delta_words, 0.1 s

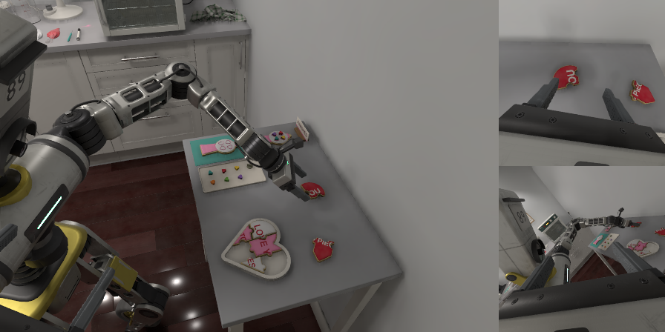R -215 348 186, 17 18 97, 89 39 -23, 110. L 183 719 636, 70 71 -1, -1 0 -100, 83. Base. Camera 790, 2 71 70, 100 -3 0

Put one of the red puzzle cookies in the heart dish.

R right 0 L right 16 down 9 away 23 ccw 12 B500500500
